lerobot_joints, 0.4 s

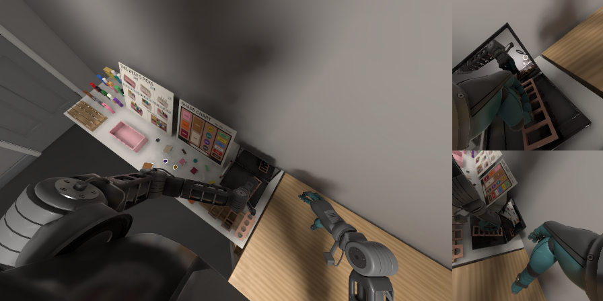R joints -16 43 -1 132 52 -68 -17, 379 -233 264, 0 1 -100, 70 71 1, 96, tips 15 -12 123, 21 106 124, 4 106 125, -13 107 122. L joints 12 17 -70 90 160 65 -104, 374 -14 35, 3 -1 -100, -100 6 -3, 0, tips 18 -37 106, 19 -53 108, 7 -45 63, -10 -43 56. Torso joints 718. Base. Head 35 69. Camera 206 32 896, 30 21 -93, 57 -82 0
{"right_j1.pos": -16.5, "right_j2.pos": 42.6, "right_j3.pos": -1.4, "right_j4.pos": 131.7, "right_j5.pos": 52.5, "right_j6.pos": -68.4, "right_j7.pos": -17.3, "right_grip.pos": 100, "right_thumb_x.pos": 15.0, "right_thumb_y.pos": -12.1, "right_thumb_z.pos": 123.1, "right_index_x.pos": 21.1, "right_index_y.pos": 105.7, "right_index_z.pos": 124.2, "right_middle_x.pos": 4.0, "right_middle_y.pos": 106.4, "right_middle_z.pos": 125.3, "right_ring_x.pos": -12.5, "right_ring_y.pos": 106.7, "right_ring_z.pos": 121.6, "left_j1.pos": 12.4, "left_j2.pos": 17.0, "left_j3.pos": -69.9, "left_j4.pos": 90.2, "left_j5.pos": 159.6, "left_j6.pos": 64.5, "left_j7.pos": -104.3, "left_grip.pos": 0, "left_thumb_x.pos": 17.8, "left_thumb_y.pos": -37.0, "left_thumb_z.pos": 105.8, "left_index_x.pos": 19.2, "left_index_y.pos": -53.3, "left_index_z.pos": 108.0, "left_middle_x.pos": 6.5, "left_middle_y.pos": -44.8, "left_middle_z.pos": 62.7, "left_ring_x.pos": -10.4, "left_ring_y.pos": -42.9, "left_ring_z.pos": 55.7, "t1.pos": 718.1, "forward.pos": 0.0, "left.pos": 0.0, "turn_left.pos": 0.0, "pan.pos": 34.9, "tilt.pos": 68.8}

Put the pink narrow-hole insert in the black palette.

{"right_j1.pos": -16.5, "right_j2.pos": 42.6, "right_j3.pos": -1.4, "right_j4.pos": 131.7, "right_j5.pos": 52.6, "right_j6.pos": -68.3, "right_j7.pos": -17.3, "right_grip.pos": 100, "right_thumb_x.pos": 14.9, "right_thumb_y.pos": -12.0, "right_thumb_z.pos": 123.1, "right_index_x.pos": 21.1, "right_index_y.pos": 105.6, "right_index_z.pos": 124.2, "right_middle_x.pos": 3.9, "right_middle_y.pos": 106.3, "right_middle_z.pos": 125.3, "right_ring_x.pos": -12.6, "right_ring_y.pos": 106.7, "right_ring_z.pos": 121.6, "left_j1.pos": 12.6, "left_j2.pos": 6.1, "left_j3.pos": -67.6, "left_j4.pos": 78.7, "left_j5.pos": 154.9, "left_j6.pos": 66.9, "left_j7.pos": -100.5, "left_grip.pos": 0, "left_thumb_x.pos": 18.7, "left_thumb_y.pos": -42.3, "left_thumb_z.pos": 103.1, "left_index_x.pos": 19.5, "left_index_y.pos": -49.3, "left_index_z.pos": 105.4, "left_middle_x.pos": 6.5, "left_middle_y.pos": -45.0, "left_middle_z.pos": 63.3, "left_ring_x.pos": -10.6, "left_ring_y.pos": -42.1, "left_ring_z.pos": 56.5, "t1.pos": 718.6, "forward.pos": 0.0, "left.pos": -0.1, "turn_left.pos": 0.0, "pan.pos": 34.9, "tilt.pos": 68.8}
